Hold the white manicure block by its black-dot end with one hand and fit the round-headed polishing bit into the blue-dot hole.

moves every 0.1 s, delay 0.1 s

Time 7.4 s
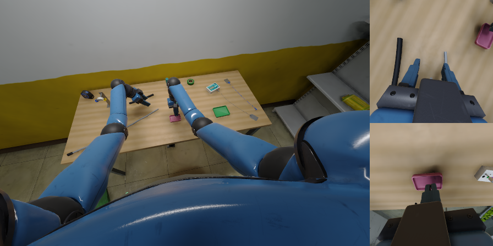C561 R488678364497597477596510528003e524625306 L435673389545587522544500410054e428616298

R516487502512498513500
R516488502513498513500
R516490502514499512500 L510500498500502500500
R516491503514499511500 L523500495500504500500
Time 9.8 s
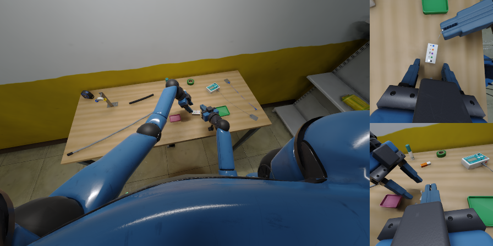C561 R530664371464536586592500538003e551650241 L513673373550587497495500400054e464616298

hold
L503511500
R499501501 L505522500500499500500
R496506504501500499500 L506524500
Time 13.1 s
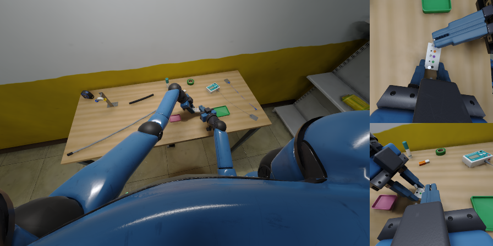C561 R529670374465536586593500538003e551650243 L517679374550586499496500400031e466614299

R500503499
hold
hold
R500500500
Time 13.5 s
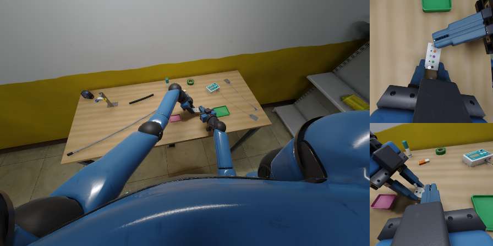C561 R529671374465536587593499538003e551650243 L517680374550587499496500400031e466614299

R500500499
hold
R499501499
hold
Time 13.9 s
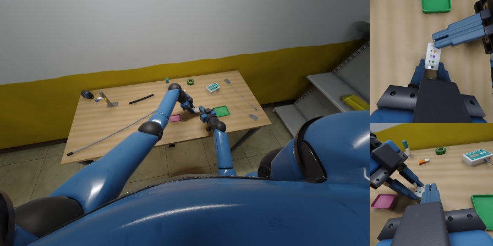C561 R529671374465536587593499538003e551650243 L517679374550586498496500400031e466614299

R500501500
hold
hold
hold
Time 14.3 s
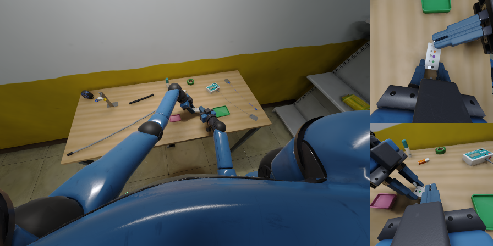C561 R529672374465536587593499538003e551650243 L517679374550586498496500400031e466614299

R500501499500500500507
R500503499
R500504500500500501500
R500504500
R500504500
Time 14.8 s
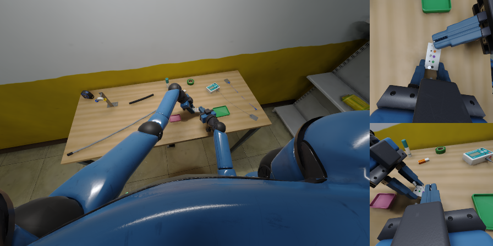C561 R529673374465536587593500537003e551650243 L517679374550587498496500400031e466614299

R500503499500499500507
hold
hold
hold
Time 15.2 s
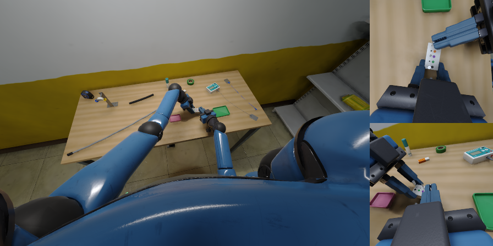C561 R529674374464535586592500538004e551650243 L517679373550587498496501400031e466614299

R500500500500500500510
hold
R500500500
R500499499 L500500500
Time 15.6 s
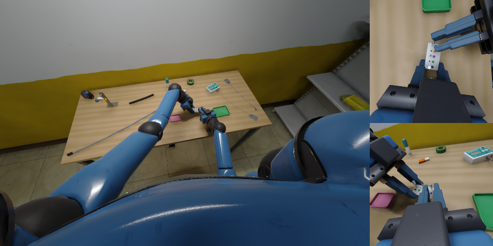C561 R529674374464535587592500538014e551650243 L517679374550587499496501400031e466614299

R501497496 L500505500
R503493493 L499511499
R505487489 L500513499
R506482484500500499540 L500512500
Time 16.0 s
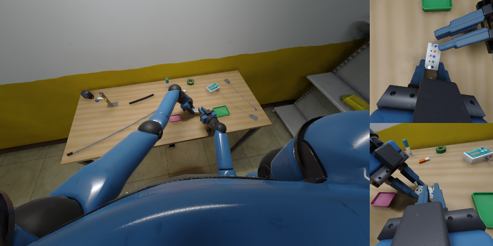C561 R529672372464535586592500538014e551650241 L517682373551586498496500400031e466613299

R508475481500500499540 L500510500
R508471480500500500540 L500507499500500501523
R507473483500500500540 L500503500
R505477487500500501540 L500501500500500500500
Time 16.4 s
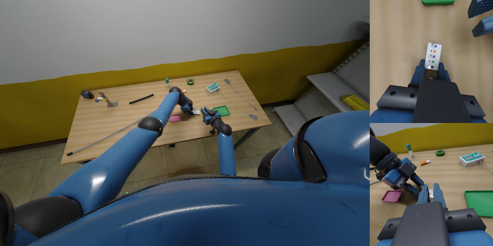C561 R533662364465536586592499538021e551649234 L517686374550587498496500400031e467610302

R503487493500500500540
R501496498500500500540 L499500500
R500500501500500500540 L498496500
L497492500
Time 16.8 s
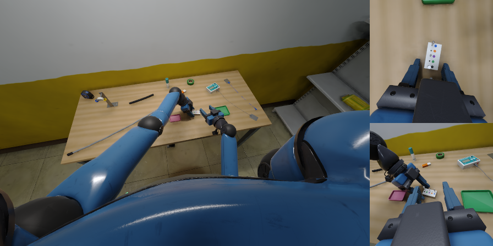C561 R534656360465536586592500538054e550649231 L517687374550587498496500400054e467609302

L496487500
L494482500500500500540
L492476499
L491471500
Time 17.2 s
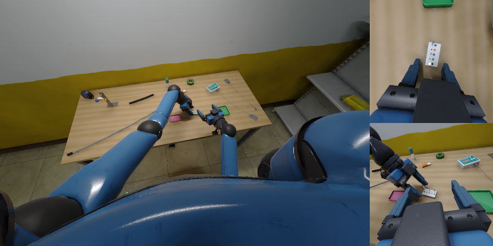C561 R534656361465536586592500538094e550649231 L514680374550587498496500400054e464616298

L491468500
L491468500
L493472500
L495477500
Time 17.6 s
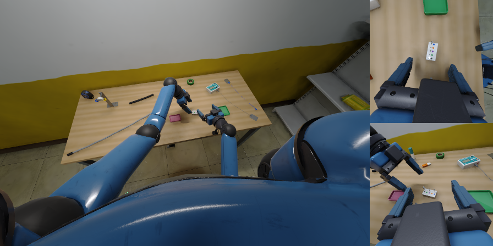C561 R534656361465536586592500538094e550649231 L510666374550587499496501400094e462618297

L497486500
hold
hold
hold
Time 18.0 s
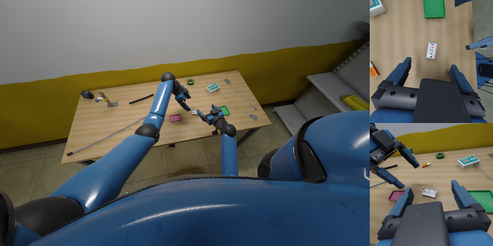C561 R534656361465536586592500538094e550649231 L509661374550587498496500400094e462617297

hold
hold
hold
hold
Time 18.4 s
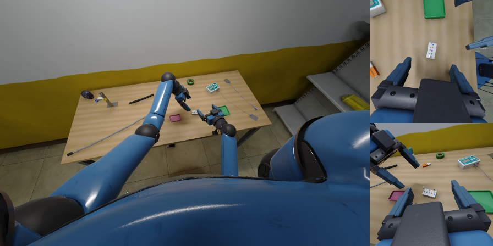C561 R534656361465536586592500538094e550649231 L509661374550587498496500400094e462617297

hold
hold
hold
hold
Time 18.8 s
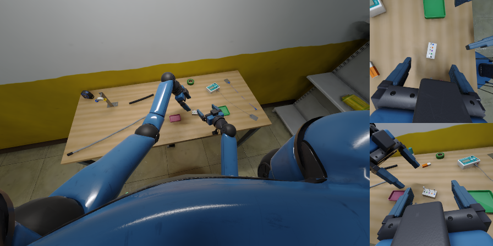C561 R534656361465536586592500538094e550649231 L509661374550587498496500400094e462617297

done
